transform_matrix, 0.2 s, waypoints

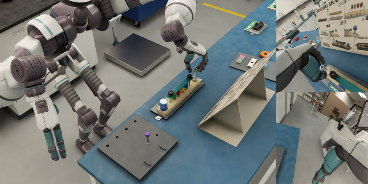R 703 -563 296, 0 1 -100, 86 -50 -1, 119, tips 21 -14 152, 30 130 154, 6 130 155. L 732 213 113, 0 -1 -100, -56 -83 1, 27, tips 21 -31 153, 33 -78 155, 9 -79 154. Base. Camera 1399 -838 1116, -53 51 -68, 74 67 -7
right matrix: 0.502 0.865 -0.001 0.703 0.865 -0.502 0.009 -0.563 0.007 -0.006 -1.000 0.296; gripper: 0.119; thumb: 0.021 -0.014 0.152; index: 0.030 0.130 0.154; middle: 0.006 0.130 0.155
left matrix: 0.826 -0.563 0.000 0.732 -0.563 -0.826 -0.011 0.213 0.006 0.009 -1.000 0.113; gripper: 0.027; thumb: 0.021 -0.031 0.153; index: 0.033 -0.078 0.155; middle: 0.009 -0.079 0.154
base: 0.000 0.000 0.000

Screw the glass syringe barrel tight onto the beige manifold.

right matrix: 0.502 0.865 -0.001 0.703 0.865 -0.502 0.010 -0.563 0.008 -0.006 -1.000 0.296
left matrix: 0.826 -0.564 -0.003 0.731 -0.564 -0.826 -0.010 0.210 0.004 0.010 -1.000 0.114; gripper: 0.024; thumb: 0.021 -0.030 0.153; index: 0.033 -0.073 0.155; middle: 0.009 -0.075 0.154
